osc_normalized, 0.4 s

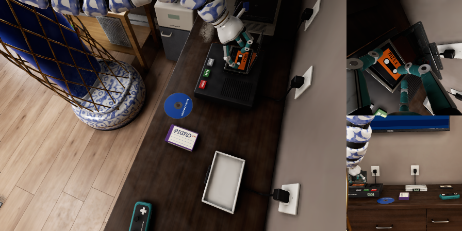R 905 62 111, 66 0 -75, 37 -87 33, 69, tips 0 -59 146, -7 -4 132, -52 30 147. Camera 885 -459 656, -25 33 -91, 93 35 -13

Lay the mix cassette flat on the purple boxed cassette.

[-0.001, -0.001, -0.079, 0.000, 0.000, 0.000, 0.02, 0.000, 0.000, 0.000, 0.000, 0.000, 0.000, 0.000, 0.000, 0.000]
